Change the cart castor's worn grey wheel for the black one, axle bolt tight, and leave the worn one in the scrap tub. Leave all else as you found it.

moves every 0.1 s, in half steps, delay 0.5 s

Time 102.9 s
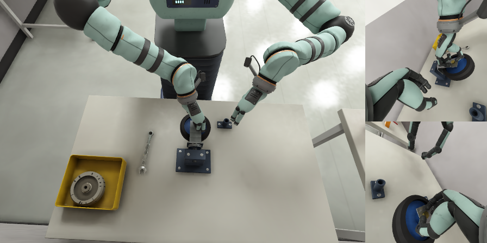C564 R515654321500600501542500409008t515525590i515554591m505537561e444567354 L547636319494600493562509578021t513478605i518444605m503444605e626605379

R475426493498486501500
R457446486497476499500
R443472479499468498500
R435492476499464498500
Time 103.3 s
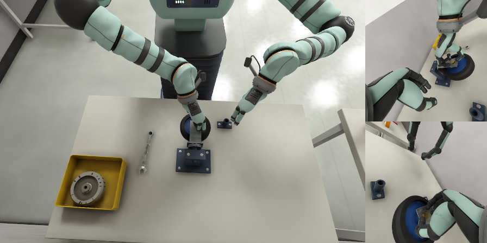C564 R515654321500600501542500409011t514523591i514556592m505537562e444566354 L547637319494600493562509578021t513478605i518444605m503444605e626605379

R436500478499462498500
R436498478499462498500e461502515
R439496477497464499500e442536512
R439498477497464497500e425572513
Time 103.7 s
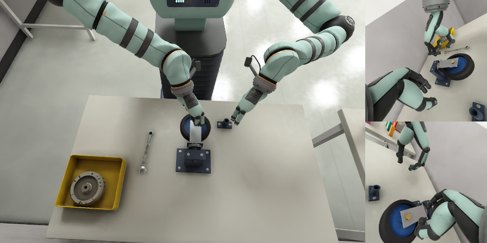C564 R510639319501600499551499414013t514521591i514558592m505537562e437555359 L547636319494600493562510578021t513478605i518444605m503444605e626605380

R436498478497462497500
R434498479497460499500
R436498478499462498500
R440500478498462496500
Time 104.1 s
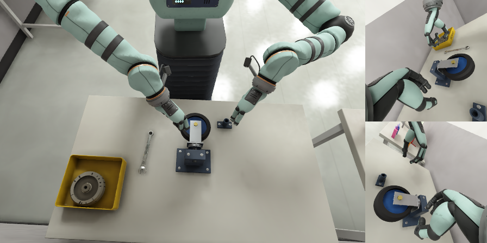C564 R496638313503600500573498432013t514521591i514558592m505537562e426554363 L547637319494600493562509578021t513478605i518444605m503444605e626605379

R442502478497462497500
R448518481497466497500
R467556489497478499500e512574493
R483588497498490501500e516584493
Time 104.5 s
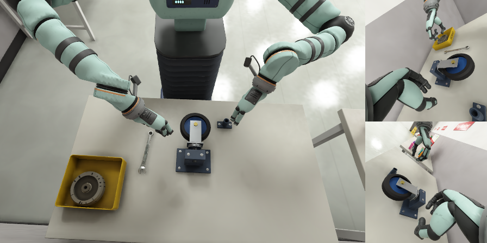C564 R482638308504600498589495454013t514521591i514558592m505537562e411570367 L546636319494600493562509578021t513478605i518444605m503444605e626605379

R494602501
R499598503
R501582502
R501560502
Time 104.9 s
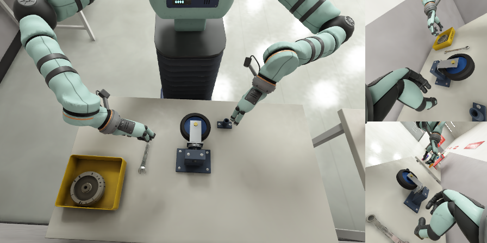C564 R469640303508600499598492481013t514521591i514558592m505537562e408582368 L547636319494600493562509578021t513478605i518444605m503444605e626605379

R502528504
hold
R499496503500500500500
hold
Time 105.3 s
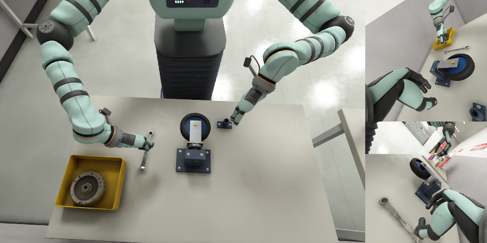C564 R466661302508600499599492485013t514521591i514558592m505537562e412599367 L546636319494600493562509578021t513478605i518444605m503444605e626605379

hold
hold
hold
R503496501
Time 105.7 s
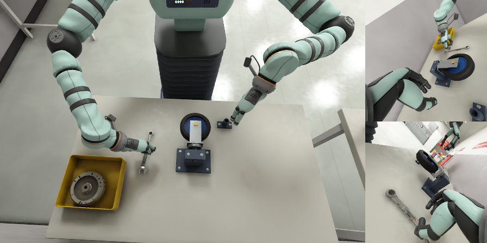C564 R467670302507600498599492485013t514521591i514558592m505537562e414604367 L547636319494600493562509578021t513478605i518444605m503444605e626605379

hold
hold
R502518504500502500500
R503538503
R503538501500502500500
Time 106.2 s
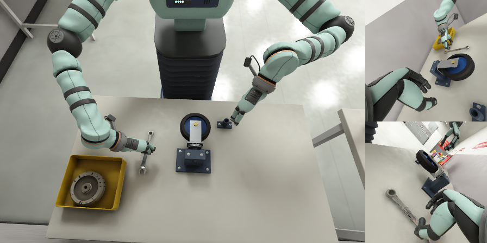C564 R467670302508600499599492485013t514521591i514558592m505537562e414604367 L547636319494600493562509578021t513478605i518444605m503444605e626605379

R501528502
R499518503e513508494
R502512504
hold
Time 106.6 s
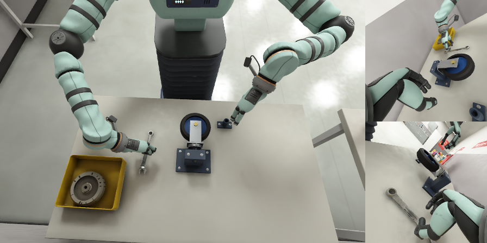C564 R467673302508600499598492484013t514521591i514558592m505537562e415605367 L547636319494600493562509578021t513478605i518444605m503444605e626605379

R499500503
hold
hold
Rt500502501i500497500
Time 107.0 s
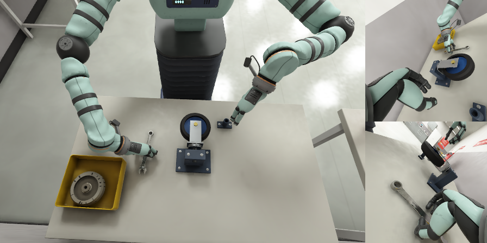C564 R467679301508600499598492484013t514521591i514558592m505537562e418609367 L547637319494600493562509578021t513478605i518444605m503444605e626605379

Rt500504501i500495500
hold
Rt500503500i501495500
Rt500502500i501495500
Rt500502500i500495500
Ri500495500
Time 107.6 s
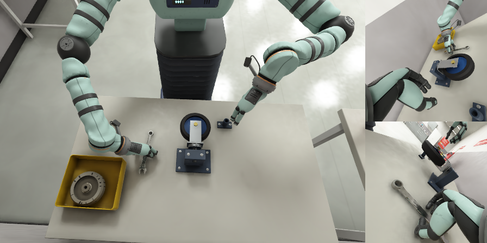C564 R467680302507600499598492484013t514522590i514557592m505537562e418609366 L547636319494600493562509578021t513478605i518444605m503444605e626605379

Rt500499501i500499500
Rt500500499i500498498m500500499
Rt501503498i501496497m500500497
hold
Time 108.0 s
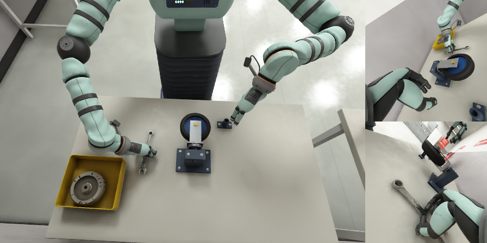C564 R467680301507600499598492484006t514526590i515552592m505537562e418609366 L547636319494600493562509578021t513478605i518444605m503444605e626605379

Rt501504499i501496499m500500497
Rt500503500m500500497
hold
Ri500497499m500500497
R499496503
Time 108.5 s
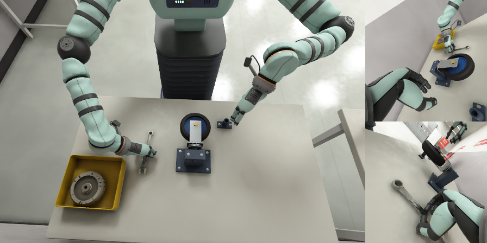C564 R467680301507600499598492484003t515526589i515548591m505537561e418610366 L547636319494600493562509578021t513478605i518444605m503444605e626605379

R501490502
R501482502
R499474503t501504498i501496498
R499466503
R501454502
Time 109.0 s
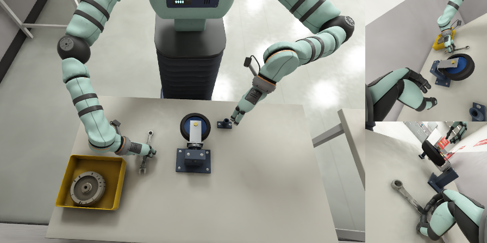C564 R467680302508600499598492484003t515527590i516548591m505537557e418609366 L547636319494600493562509578021t513478605i518444605m503444605e626605379

R502448504
R500464504
hold
Rt500505498i501495498m500501498
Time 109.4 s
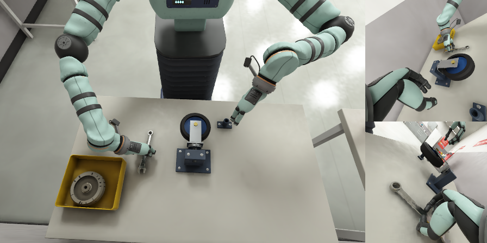C564 R467677302507600499598492484003t515526590i515548592m505537556e417608367 L547637319494600493562509578021t513478605i518444605m503444605e626605379

hold
R501490502 Lt500503500i500497501m500496501
R501456502502498504500 L500496500500502500500t500508500i500492501m500492501
R502420504504496505500 L498496496500506500500i500492500m500492500
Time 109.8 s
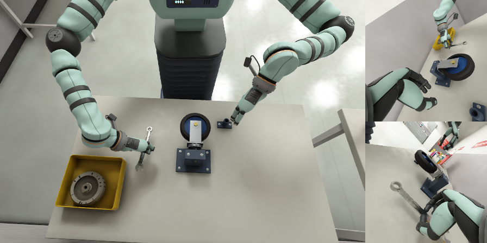C564 R467669302507600499598492483003t515527590i516548592m505537556e414603367 L547636319494600493562509578021t513478605i518444605m503444605e626605379

R509404509506496504500e494438492 L498498495500506500500
R521404517506496504500 L498498496498506501500
R542424536507496506500 L500498496498506501500
R562448556507494506500 L499498494500506500500
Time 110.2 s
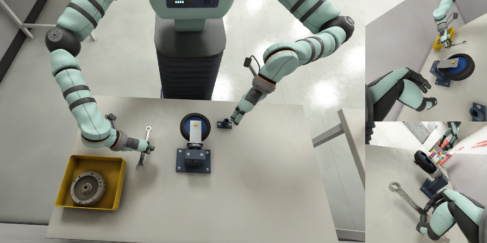C564 R467668302508600499598492484003t515527590i516548592m505538554e414603367 L547637319494600493562509578022t513478605i518444605m503443605e626605379

R573472566505494507500 L498496495500508500500
R577490571505496507500 L498496495500508500500
R580496572506496504500e524482485 L498498495500506500500
R579496570506494504500e531482482 L498498495500506500500
